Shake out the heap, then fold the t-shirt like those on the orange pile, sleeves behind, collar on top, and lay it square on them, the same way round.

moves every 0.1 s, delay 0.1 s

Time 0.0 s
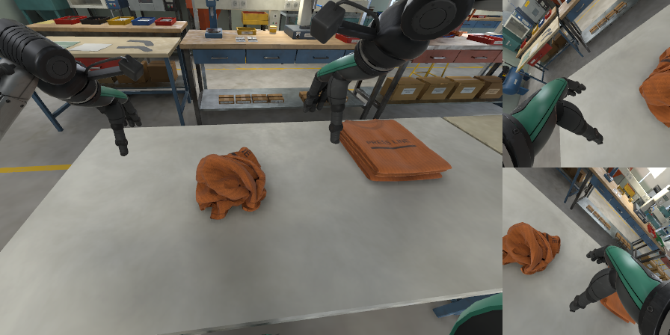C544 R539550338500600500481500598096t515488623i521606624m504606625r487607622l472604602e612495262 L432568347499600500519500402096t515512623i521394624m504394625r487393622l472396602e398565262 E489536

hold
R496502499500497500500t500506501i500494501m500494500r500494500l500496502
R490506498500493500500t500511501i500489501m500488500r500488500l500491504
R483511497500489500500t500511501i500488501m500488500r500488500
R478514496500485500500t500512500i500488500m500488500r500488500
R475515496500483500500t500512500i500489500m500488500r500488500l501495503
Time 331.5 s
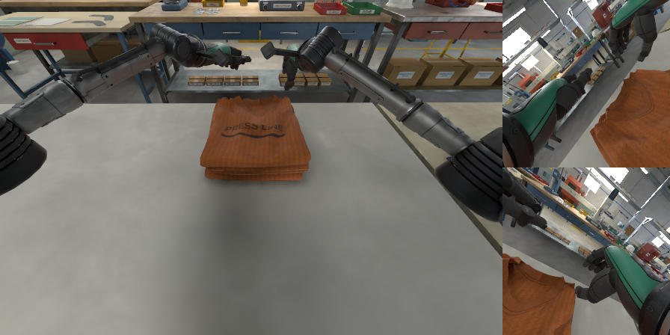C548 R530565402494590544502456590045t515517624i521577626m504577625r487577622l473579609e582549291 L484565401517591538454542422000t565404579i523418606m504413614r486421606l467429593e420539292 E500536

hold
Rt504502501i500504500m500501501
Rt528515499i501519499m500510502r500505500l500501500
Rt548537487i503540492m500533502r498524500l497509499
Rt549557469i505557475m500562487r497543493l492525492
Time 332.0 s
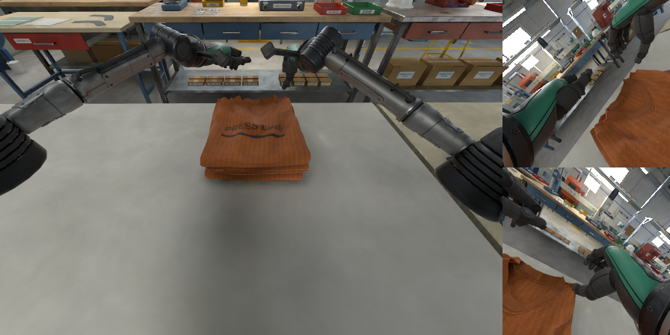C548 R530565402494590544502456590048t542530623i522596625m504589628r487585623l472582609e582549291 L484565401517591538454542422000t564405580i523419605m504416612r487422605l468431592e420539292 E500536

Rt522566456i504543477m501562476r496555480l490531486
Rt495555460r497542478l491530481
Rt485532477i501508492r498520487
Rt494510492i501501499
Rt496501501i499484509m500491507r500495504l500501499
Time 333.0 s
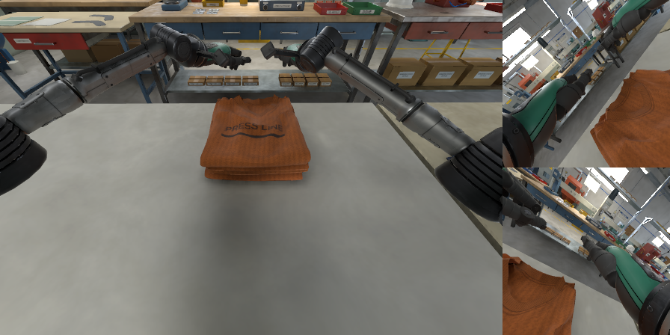C548 R530565402494590544502456590000t564597579i523583607m505590615r486585609l467578596e582549291 L484565401517591538454542422000t564405580i523419605m504416612r487422605l468431592e420539292 E500536

Rt501499501i500497498m500494496
Rt500499501i500498499l501497498
R500500497 L500501496
R499503491 L499504491
R498506484 L498507485
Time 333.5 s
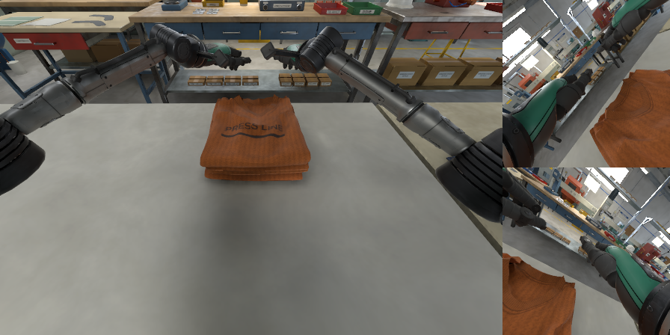C548 R530566401494590544502456590000t564596580i523580605m505584611r487579606l469569591e583550290 L484566399517591539454542422000t564405580i523419605m504416612r487422605l468431592e418540292 E500536

R497508479 L498508480
R496509476 L498509478
R496509476 L498509477
R496510476 L498510477500500500500e482503489
R496510476 L498510478e483502489
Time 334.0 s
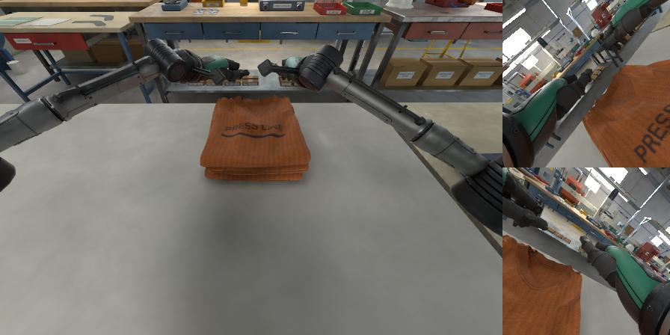C548 R528571389494589544502456590000t564596580i523580605m505584611r487579606l469569591e590555285 L482571388516591539454542422000t564405580i523419605m504416612r487422605l468431592e408543286 E500536

R496511476 L498511478
R496511476e511505492 L499512477
R496511477 L498511478
R497512477 L498512479
R498514478 L498514479
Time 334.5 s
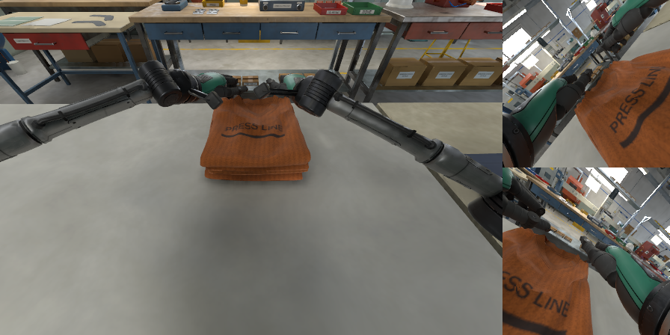C548 R526577376494589544502456590000t564596580i523580605m505584611r487579606l469569591e595559280 L481577377516591539454542422000t564405580i523419605m504416612r487422605l468431592e401546281 E500536

R499516480 L500516480
R499518482 L500518482
R500520483 L500520483
R500521487 L500521487
R500522493e503506495 L500523493
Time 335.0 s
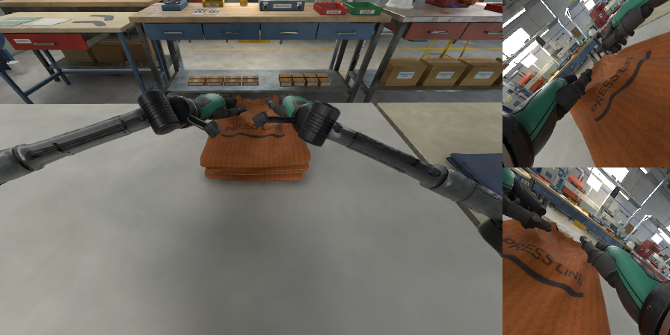C548 R526587367494590544502456590000t564596580i523580605m505584611r487579606l469569591e599564275 L481587367517591539454542422000t564405580i523419605m504416612r487422605l468431592e397552276 E500536

R500520500 L500520500
R500513506 L500514506e504503503
R500506510 L500506510e505499505
R500502511 L500502511e506498506
R500500511 L500501511
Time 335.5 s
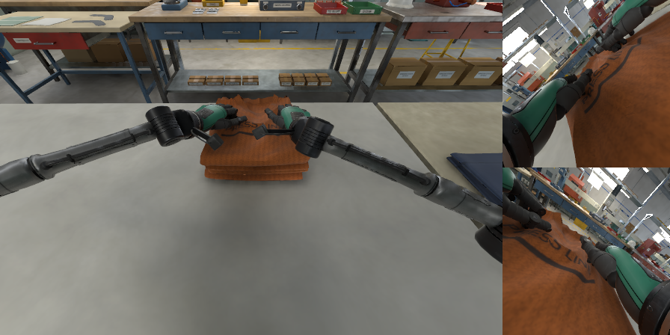C548 R526593370494590544501456590000t564596580i523580605m505584611r487579606l469569591e598565276 L481593370517591538454542422000t564405580i523419605m504416611r487422605l468431592e399553277 E500536

R500500511 L500500511
R501500511 L500500511
R501500511 L500500511m501499500
R500500511 L500500511
R500500511 L500500511
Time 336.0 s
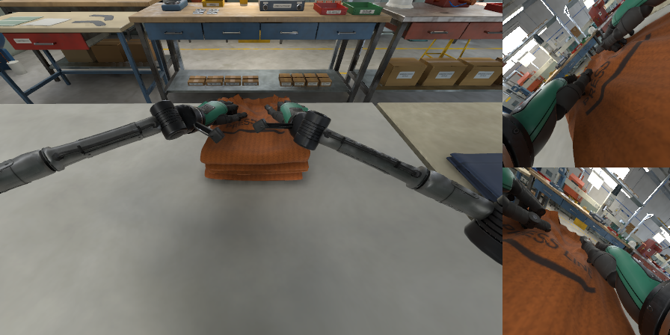C548 R526593376494590544501456590000t564596580i523580605m505584611r487578605l469569591e595565278 L481593376517591538454542422000t564405580i523419605m505416611r487422605l468431592e402553280 E500536

R500500511r501500501 L500500512m500499500
R500500511 L500500512
R500500511 L500500511
R501500511 L500500510
R500500511m500500501 L500500511
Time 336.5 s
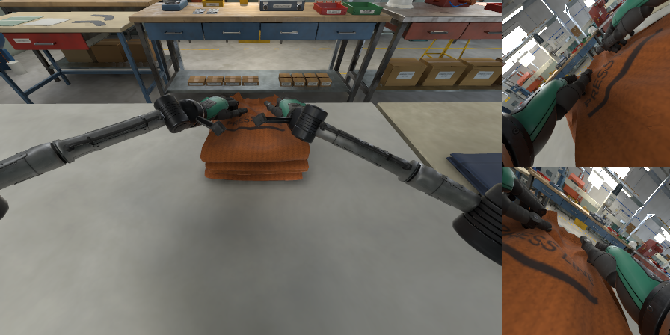C548 R526593382494590544501456590000t564596580i523580605m505584611r488578606l469569591e592564280 L481593382516591539454542422000t564405580i523419605m505416611r487422605l468431592e405552282 E500536

R500500511r499500500 L500500511m499500500
R500500511 L500500511
R500500511 L500500511
R500500509 L500500509r500499501
Lm500499501
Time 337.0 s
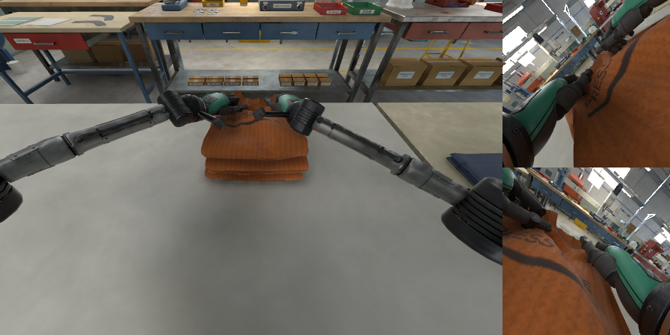C548 R526593387494590544501456590000t564596580i523580605m505584611r487578606l469569591e589564282 L481593387516591539454542422000t564405580i523419605m505416611r487422605l468431592e409551285 E500536

hold
Rm500501500
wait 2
Rm500500499
R500501501e500497501 L500502501r501500500
hold
Rr500500499
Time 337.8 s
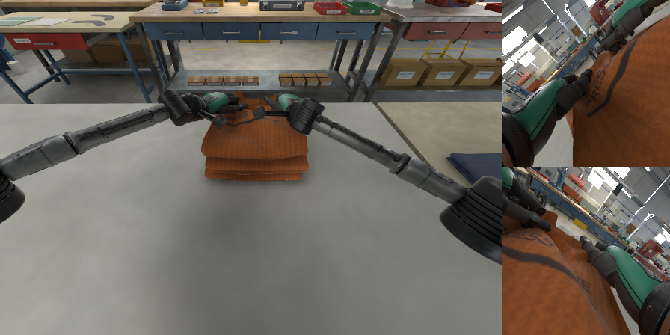C548 R526593388494590544501456590000t564596580i523580605m505584610r487578606l469569591e588563283 L481594388517591539454542422000t564405580i523419605m505416611r487421606l468431592e409551285 E500536

Rm500500501
hold
Lr499500500
hold
Lr499500499
R500500497 L500501497
R500500494 L500500494
R500500493 L500500493
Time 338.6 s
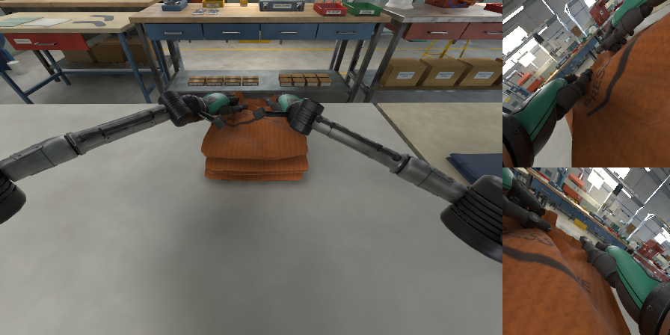C548 R526593387494590544501456590000t564596580i523580605m505584611r487578605l469569591e589563282 L481594387516591539454542422000t564405580i523419605m505415611r486421605l468431592e408551285 E500536

R500500493 L500500492r500500501
R500500493 L500500493m500501500
R500500493 L500500493
R500500493 L500500492m501502500
R500500493 L500499492
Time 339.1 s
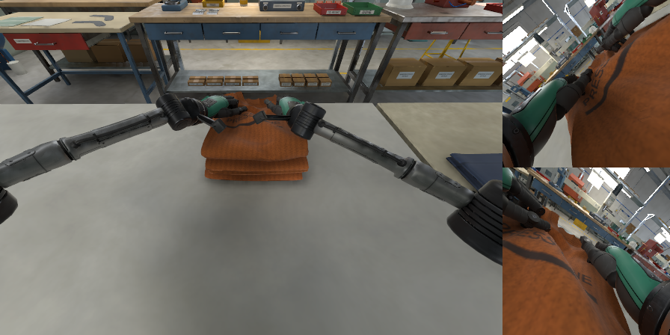C548 R526593383494590544501456590000t564596580i523580605m505584611r487578605l469569591e591564281 L481594383516591539454542422000t564405580i523419605m504414611r486421606l468431592e406552283 E500536

R500499493 L500499492m501502500e495497498
R500499493 L501500492
R500500493 L500500493m500502499
R499500493 L500500493
R500500492500501500500m500499499 L500500492
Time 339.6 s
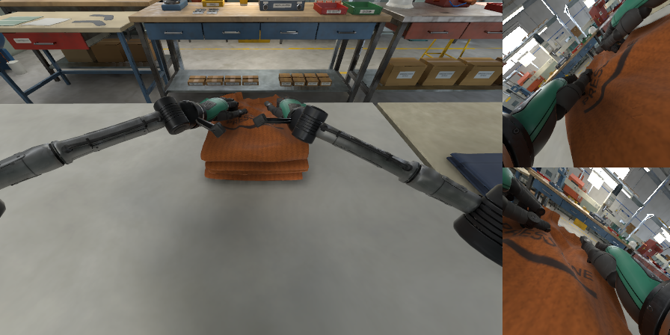C548 R526593380494590544501456590000t564596580i523580605m505585611r487578605l469569591e593565279 L481594379516591539454542422000t564405580i523419605m505416611r486421606l468431592e403552281 E500536

R500499492r500500501 L500499492m499501500
R500500493 L500499492
R500500494 L500500493
R500500496 L500500496
hold
